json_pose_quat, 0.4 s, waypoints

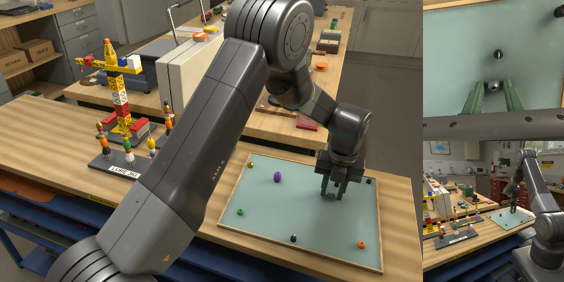R 644 -146 23, 0 0 -100, 24 -97 0, 31. Base. Camera -19 -256 624, 64 50 -58, 60 -80 -3
{"arm": {"position": [0.644, -0.146, 0.023], "rotation": [0.001, -0.993, -0.120, 0.000], "gripper": 0.031}, "base": [0.000, 0.000, 0.000]}

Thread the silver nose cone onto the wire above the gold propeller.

{"arm": {"rotation": [-0.001, -0.993, -0.120, 0.000], "gripper": 0.012}}
